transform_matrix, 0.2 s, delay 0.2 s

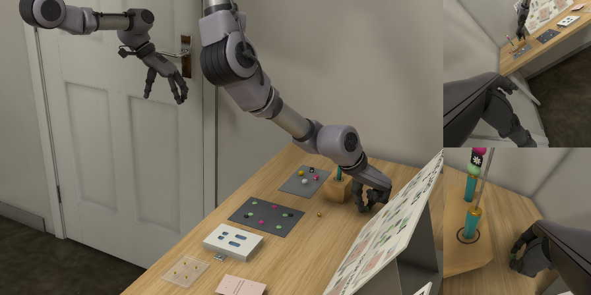R 293 -529 16, 0 0 -100, 92 -40 0, 2, tips 14 34 124, 21 58 126, 5 44 71, -11 40 63, -27 38 57. L 160 156 136, 0 0 -100, -50 86 0, 96, tips 15 12 123, 26 -105 124, 5 -106 125, -16 -106 122, -40 -102 103. Base. Camera -699 -1166 699, 58 70 -42, 77 -64 1
right matrix: 0.396 0.918 0.003 0.293 0.918 -0.396 0.001 -0.529 0.002 0.003 -1.000 0.016; gripper: 0.002; thumb: 0.014 0.034 0.124; index: 0.021 0.058 0.126; middle: 0.005 0.044 0.071; ring: -0.011 0.040 0.063; little: -0.027 0.038 0.057
left matrix: -0.863 -0.505 -0.001 0.160 -0.505 0.863 -0.004 0.156 0.003 -0.003 -1.000 0.136; gripper: 0.096; thumb: 0.015 0.012 0.123; index: 0.026 -0.105 0.124; middle: 0.005 -0.106 0.125; ring: -0.016 -0.106 0.122; little: -0.040 -0.102 0.103
base: 0.000 0.000 0.000

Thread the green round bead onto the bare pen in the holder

right matrix: 0.404 0.915 0.003 0.294 0.915 -0.404 0.001 -0.528 0.002 0.003 -1.000 0.023; gripper: 0.000; thumb: 0.016 0.044 0.122; index: 0.020 0.048 0.123; middle: 0.005 0.044 0.066; ring: -0.011 0.040 0.059; little: -0.027 0.038 0.054
